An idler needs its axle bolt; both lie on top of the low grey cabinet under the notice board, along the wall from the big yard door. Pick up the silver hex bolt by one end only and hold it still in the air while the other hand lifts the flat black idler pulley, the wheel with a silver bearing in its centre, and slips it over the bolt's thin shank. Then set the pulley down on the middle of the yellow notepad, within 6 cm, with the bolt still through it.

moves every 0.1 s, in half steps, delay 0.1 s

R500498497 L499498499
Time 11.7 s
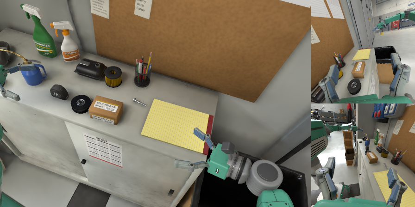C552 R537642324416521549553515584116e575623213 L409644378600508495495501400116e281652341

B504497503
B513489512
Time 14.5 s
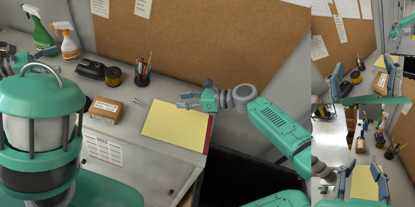C552 R539654376420552529541512590040e602605278 L429639403593499536536498407095e304643340

R444538552489500468500e428450591 L515546522490480523500
R442540558490502466500 L512558511487484529500
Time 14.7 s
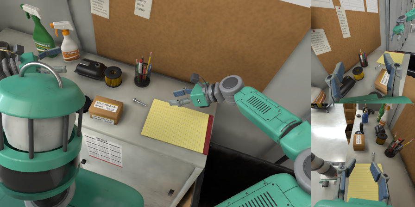C552 R533658382426562527542511590040e595598287 L431643406590507543543497410095e306636343

R442542558490502466500 L510564501484490532500
R440540556490502464500 L507564493486496533500
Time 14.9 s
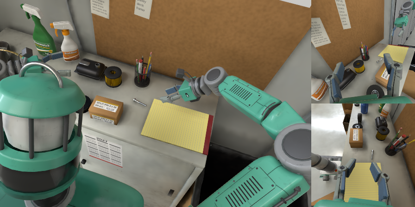C552 R525664390437574523544509589040e581591301 L432652407585522547549498413095e312619345

R440540556490502464500 L506564484486500533500
R442540558489502465500 L503562476486502533500
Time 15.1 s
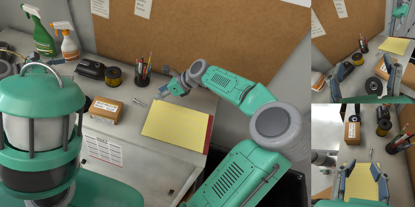C552 R518668397448583520545507589040e568587311 L433659406582534546549499413095e317610346

R443542556489500465500 L501560469486506533500
R443544556489500465500e373520579 L501556463486510533500
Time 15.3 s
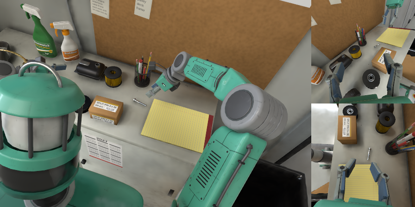C552 R514672402456588517546506589040e561587316 L433665404579543544548500412095e320605347

R446546556490502466500e376538576 L501552460484512532500
R450552549492502468500e387550567 L501548460486512530500
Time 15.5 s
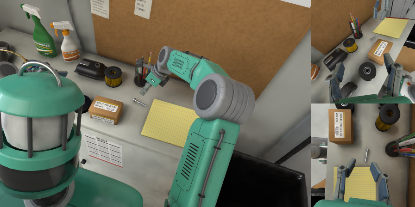C552 R506679410471595512547503588040e540591328 L432672399573557536544501410095e331593347

R459560539493500475500e409558558 L500542465488510525500
R473566527496500483500e437558545 L500530470491508519500
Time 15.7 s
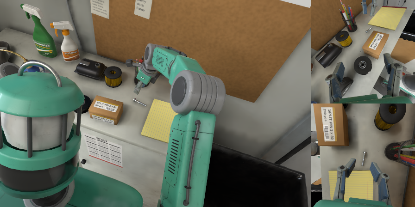C552 R501684413479597510547502588040e534593331 L432676397570564532541501409095e334590348

R485566513500500492500 L500518479493506513500
R494554503 L502508489496504507500
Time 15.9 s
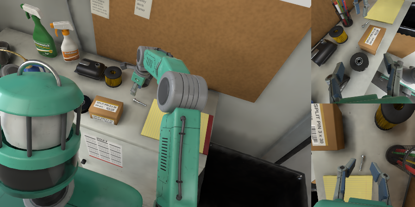C552 R499691416484598508547501588040e527599336 L432680394567569528538500408095e340586348

R500534500501500499500 L504500493
R501516499
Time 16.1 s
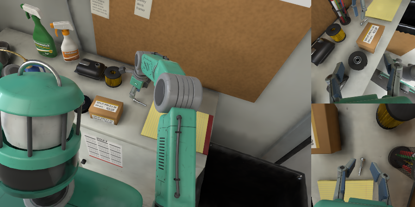C552 R498698417485599508547500588040e525604339 L432681393566571526537500407095e342584349

R500506497 L500496497
R501502496
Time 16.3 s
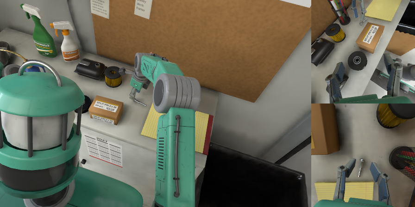C552 R498699417485599508547500588040e525604339 L432681393566571526537500407095e342584349

hold
hold
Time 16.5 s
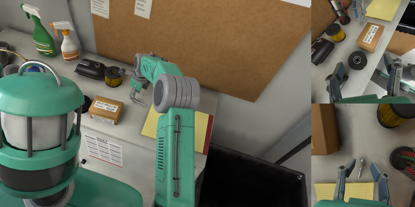C552 R498699417485599508547500588040e525605339 L432681393566571526537500407095e342584349

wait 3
R503494494 L503494494
hold
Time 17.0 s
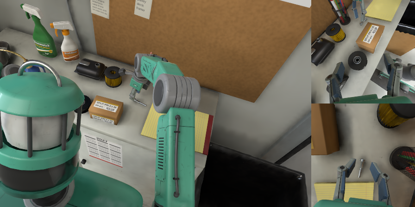C552 R498699417485599508547500588040e525605339 L432681393566571526537500407095e342584349

R503494494
R501496496
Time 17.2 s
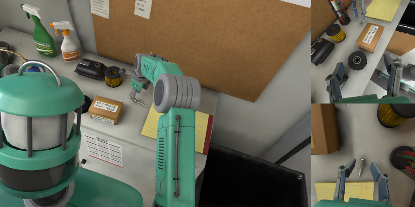C552 R498699417485599508547500588040e525604339 L432680393566571526537500407095e342584348

hold
hold
R500502497
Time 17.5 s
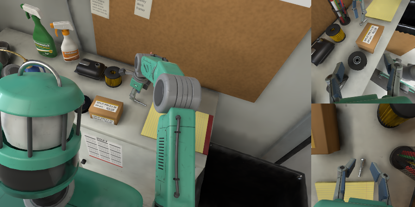C552 R498699417485599508547500588040e525604339 L432680393566571526537500407095e342584348

R500508497
R501516499500502500500
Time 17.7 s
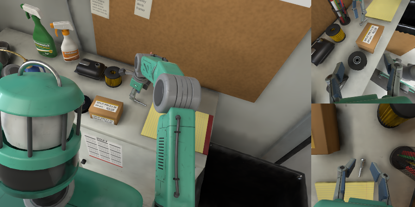C552 R498699417485599508547500588040e525604339 L432680393566571526537500407095e342584348

R501522499 L503496497
R499524499
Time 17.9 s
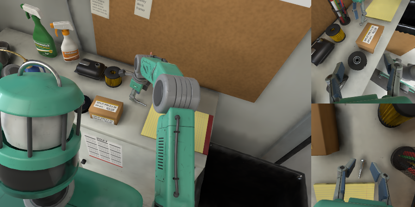C552 R498702417485599508548500588040e524606340 L432680393566571526537500407095e342584348

R499524499
R501520499
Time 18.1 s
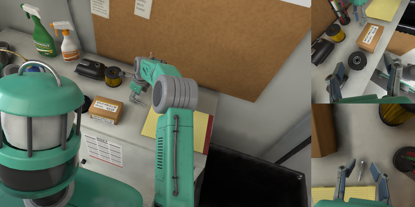C552 R498704417485599508548500588040e524607341 L432680393566571526537500407095e342584348

R501516499499502501500
R501508499
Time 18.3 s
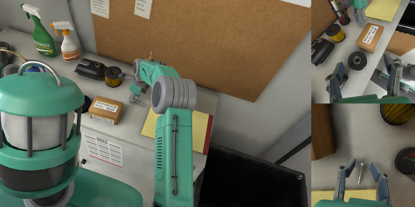C552 R498706417485599508548500588040e524609341 L432680393566571526537500407095e342584348

hold
R501498496
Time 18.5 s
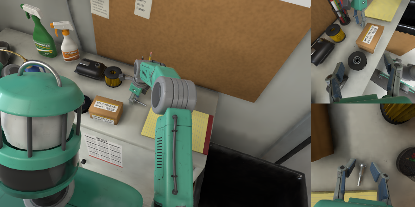C552 R498708417485599507548501588040e524610342 L432680393566571526537500407095e342584348

R501496496503500500467
hold
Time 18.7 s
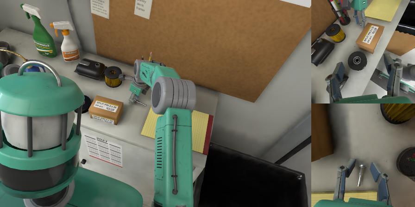C552 R498708417485599507548501588040e524610342 L432680393566571526537500407095e342584348

R501496496500500500500
hold
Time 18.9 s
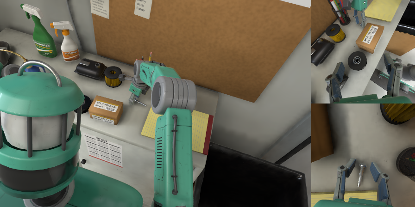C552 R497708417485598509548500588040e524609342 L432680393566571526537500407095e342584348

hold
hold
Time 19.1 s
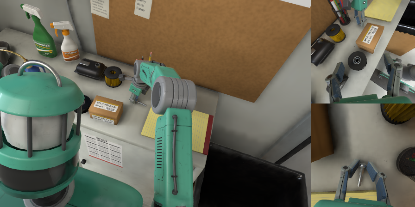C552 R497707417485598508548500588018e524609342 L432680393566571526537500407095e342584348

hold
hold
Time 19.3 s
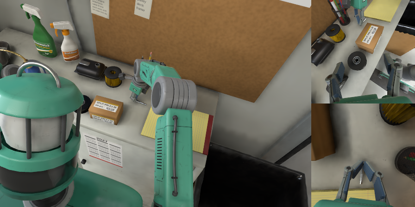C552 R498706417485598509548500587003e524609341 L432680393566571526537500407095e342584348

hold
R501512499500500500497
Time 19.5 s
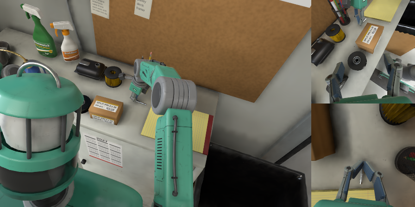C552 R498706417485598508548500587003e524609341 L432680393566571526537500407095e342584349

hold
hold
hold
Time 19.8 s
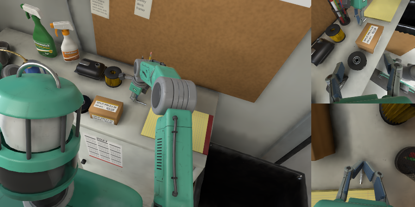C552 R498706417485598509548500587003e524609341 L432680393566571526537500407095e342584349

hold
R500510497
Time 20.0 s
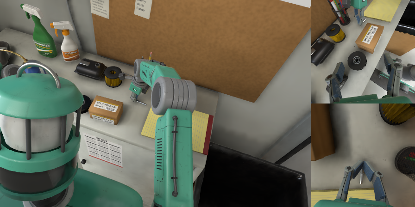C552 R498706417485598509549500587002e524609342 L432680393566571526537500407095e342584349

R500500497500498503500
R501484496502498504500
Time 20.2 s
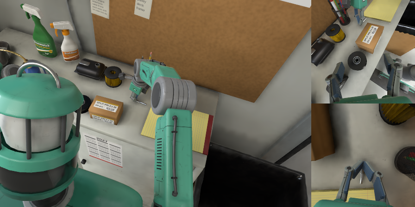C552 R498706417484598509548500588000e524609341 L432680393566571526537500407095e342584349

R501456496502498507507
R501424496505498510500e529466480
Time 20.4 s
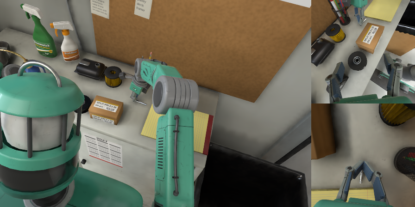C552 R498702417482598509548501588000e526606340 L432680393566571526537500407095e342584348

R501432493505500510500
R502468491
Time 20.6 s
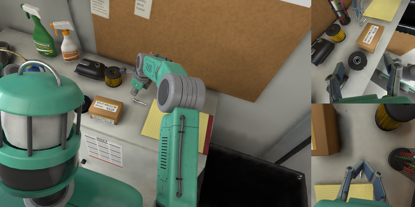C552 R498696417479597511547500588000e528604339 L432680393566571526537500407095e342584348

R501494496
hold
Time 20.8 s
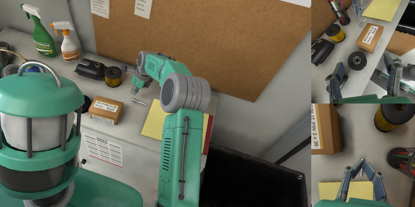C552 R498694417478597511548501588004e529601337 L432680393566571526537500407095e342584348

hold
hold
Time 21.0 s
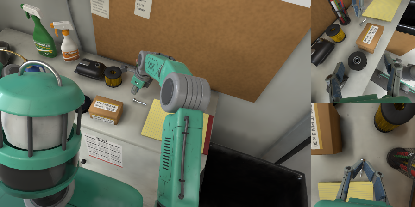C552 R498694417478597511548501588004e529602337 L432680393566571526537500407095e342584348

R501504496500498497536
R501512499498494496500
